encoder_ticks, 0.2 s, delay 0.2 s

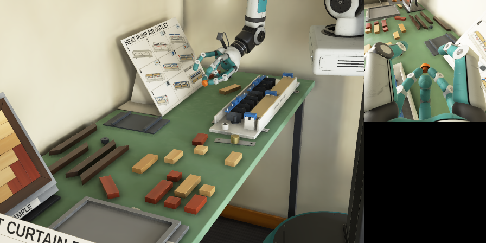R joints 27 40 135 101 60 -30, 502 18 133, 57 67 -49, 19 -68 -71, 52, tips 0 -68 147, 54 -18 147, 8 11 148, 13 -17 93, -13 -4 148. Torso joints 741. Base. Camera 259 1653 688, 19 -90 -40, -98 -19 -3
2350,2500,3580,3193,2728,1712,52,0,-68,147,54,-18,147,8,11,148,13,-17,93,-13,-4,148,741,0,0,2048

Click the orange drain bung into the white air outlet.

2296,2570,3512,3250,2723,1708,38,0,-68,147,54,-18,147,3,6,144,13,-17,93,-6,-1,144,741,0,0,2048
